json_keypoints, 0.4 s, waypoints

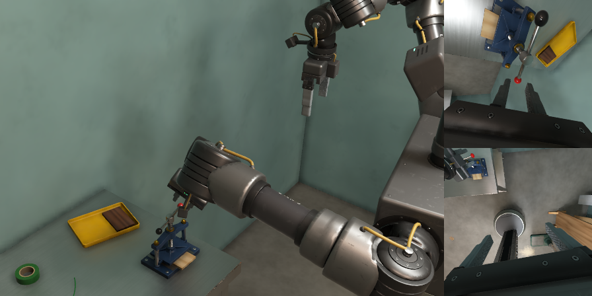R 392 -235 1240, 0 0 -100, 0 -100 0, 110. L 670 -61 934, 45 -34 -83, 89 10 45, 32. Camera 11 1026 1907, 38 -76 -53, -88 -47 3
{"right": {"points": [392.0, -234.9, 1359.7, 391.4, -170.0, 1239.6, 391.7, -300.0, 1239.7]}, "left": {"points": [615.7, -20.9, 1032.7, 693.1, -58.6, 945.2, 646.8, -63.7, 921.9]}}

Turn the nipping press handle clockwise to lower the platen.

{"right": {"points": [392.2, -235.5, 1359.5, 391.6, -170.5, 1239.5, 391.8, -300.5, 1239.6]}, "left": {"points": [631.3, -33.2, 1002.5, 706.2, -71.1, 913.6, 665.0, -75.7, 892.9]}}
